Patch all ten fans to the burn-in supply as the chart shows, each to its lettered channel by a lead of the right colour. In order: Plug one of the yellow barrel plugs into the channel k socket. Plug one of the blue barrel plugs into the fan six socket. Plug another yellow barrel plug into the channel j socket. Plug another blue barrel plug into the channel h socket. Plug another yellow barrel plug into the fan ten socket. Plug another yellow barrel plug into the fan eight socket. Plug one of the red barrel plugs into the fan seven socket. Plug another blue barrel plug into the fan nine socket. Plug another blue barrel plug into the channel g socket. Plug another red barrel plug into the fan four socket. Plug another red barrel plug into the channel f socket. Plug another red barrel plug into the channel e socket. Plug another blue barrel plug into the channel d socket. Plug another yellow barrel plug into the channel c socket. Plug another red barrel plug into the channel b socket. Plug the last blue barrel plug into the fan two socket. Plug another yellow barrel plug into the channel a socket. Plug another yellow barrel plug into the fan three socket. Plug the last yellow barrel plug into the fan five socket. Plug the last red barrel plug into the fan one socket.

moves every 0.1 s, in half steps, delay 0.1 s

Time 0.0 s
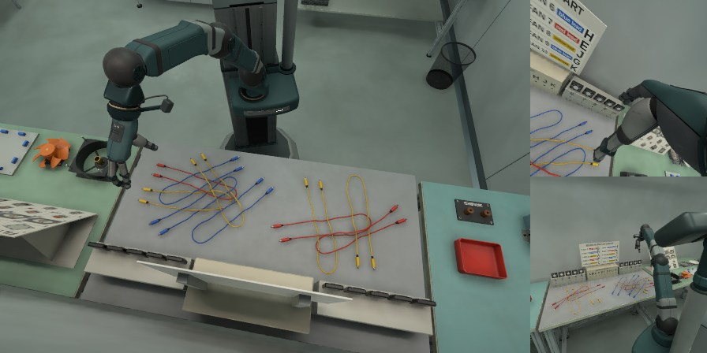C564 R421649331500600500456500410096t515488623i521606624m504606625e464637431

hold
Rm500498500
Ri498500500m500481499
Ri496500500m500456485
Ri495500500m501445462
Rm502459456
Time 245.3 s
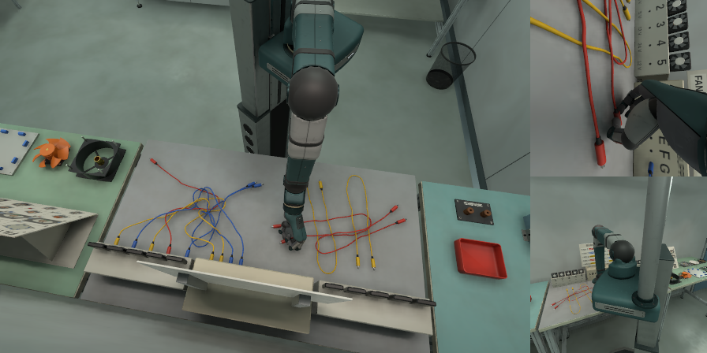C564 R515736303452583473553503415003t518533607i518558608m507543574e523601343

Rt501504497i501496498
Rm500500497
Rt500503499i500497500m500500497
Rm500500497
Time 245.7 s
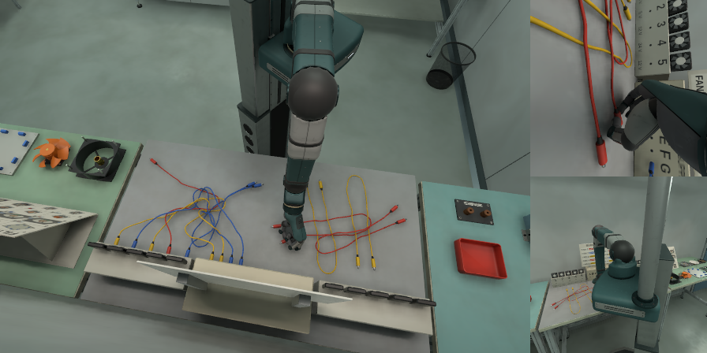C564 R515736303452583473553503415001t518534605i519557606m507543571e523601343

R500502500m500500497
Rt500504499i501497499m500500497
Ri501496498m500500497
Rt501505498m500500497
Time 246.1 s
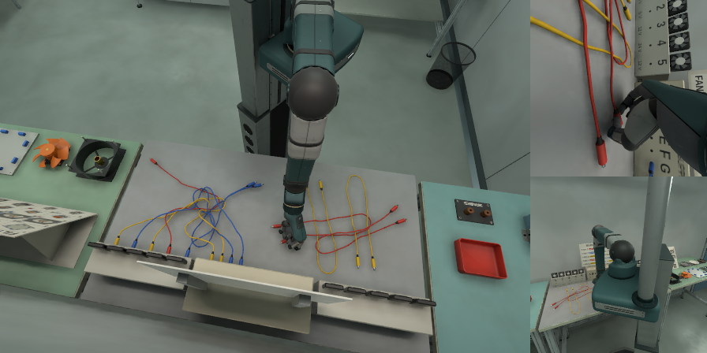C564 R515736303452583473553503415001t518534606i519557607m507543567e523601343

Rm500500497
Rt501506497i501495498m500501498
hold
hold
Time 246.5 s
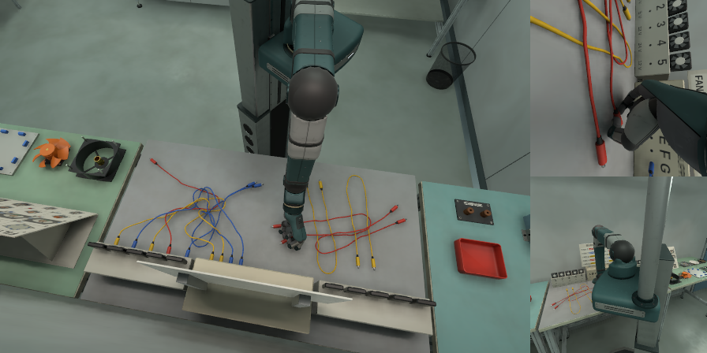C564 R515736303452583473553503415001t518534606i519557607m507544564e523601343

hold
hold
Rt501507497i501494498m500501500
R501500502t501512494i502489495
R501486502t501515492i502487493
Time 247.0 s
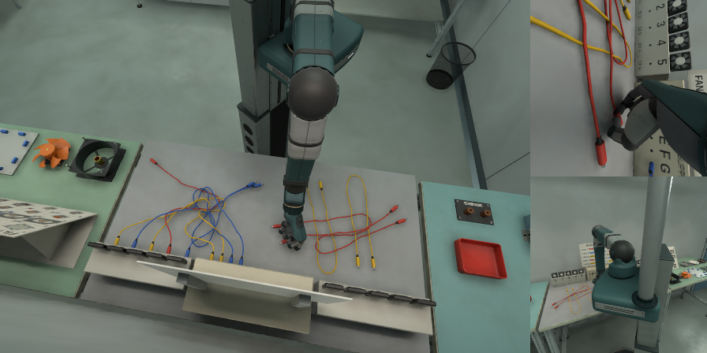C564 R515736303452583473553503415001t518534606i519557607m507545563e523600343

R504470499501498502500
R526458489500492503500t502514493m500500499
R554454479498484504500t503509496i500491495
R583462468496476505500t503507497i500493496
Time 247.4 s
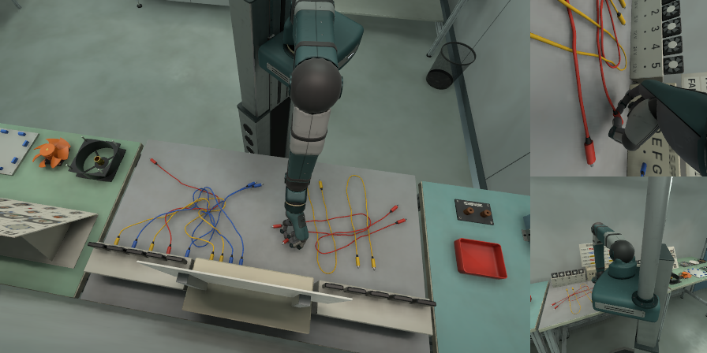C564 R518730302452583472555504417001t516535606i520556608m507545563e525595344

R603474462495472506500
R610482459493472505500
R610488459493472505500
R614492461493472505500t502508496
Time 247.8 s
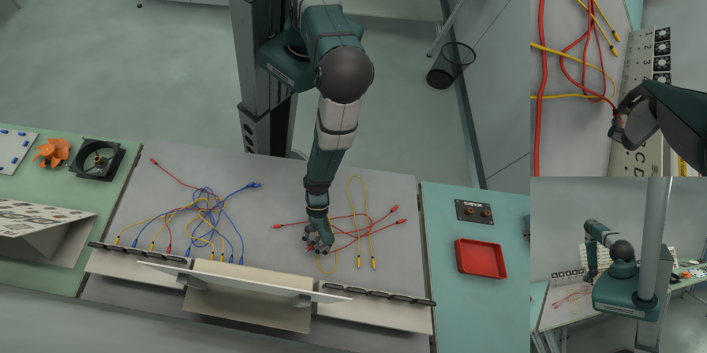C564 R541723293456580458572503431001t517534607i519556608m507545563e541591346

R614496461493474505500
R614502461495474503500t502510495i501491495
R610508462497474507500t502512494i501490494
R577506467506474515500t502513493i502489493
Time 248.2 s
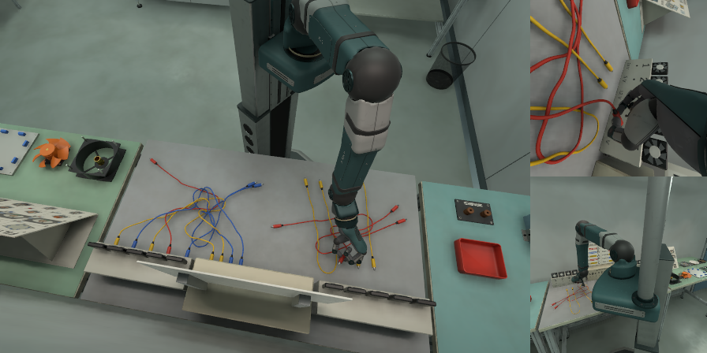C564 R565723284462576447584504446001t518534607i519556608m507545563e554595347

R537504479517474527500t502515492i503488492
R497498490529470538500t502516491i503486491
R472494495536468541500
R466492497535472536500
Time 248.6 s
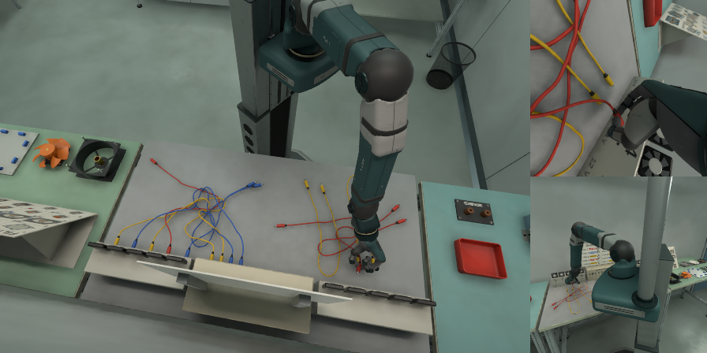C564 R569724279456574450589531468001t518535607i519556608m507545563e555593348

R469494495531476527500
R475502488523484518500
R480512482515490511500
R487514482
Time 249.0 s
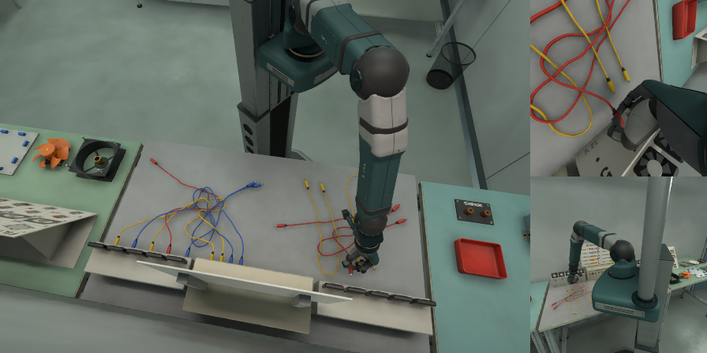C564 R563724278450575457585552490001t518535607i519556608m507545563e552595347

R495510486t502514492i503487492
R499504491500500500500t501513493i502488493
Rt501509495i502492495
Rt500507496i501493496
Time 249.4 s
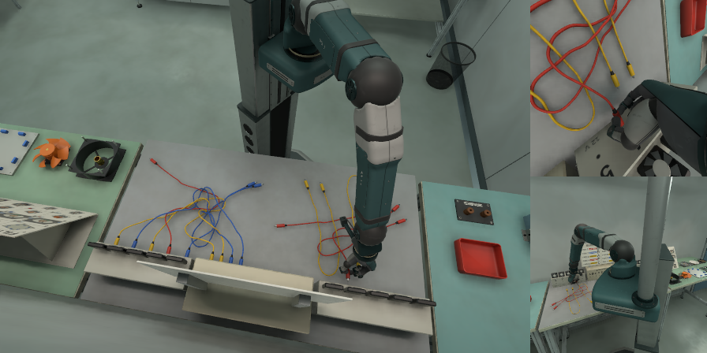C564 R562725275449575458584553493001t519535607i519556608m507545563e552598346

hold
hold
hold
R499498496506504501500
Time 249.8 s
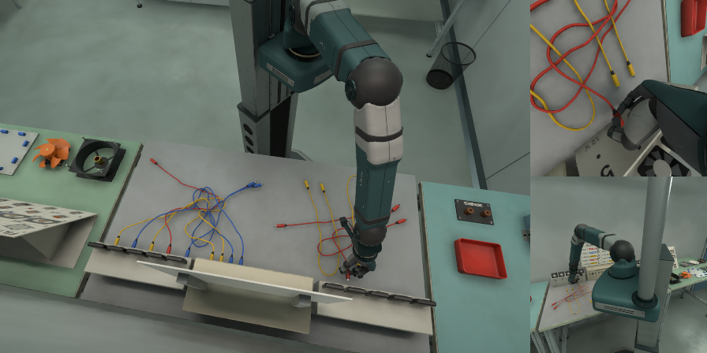C564 R562725275449575458584553493001t518534607i519556608m507545563e552598346

R499498491513508501500
R500498490513508501500
R499498488510506500500
R499498488506504501500
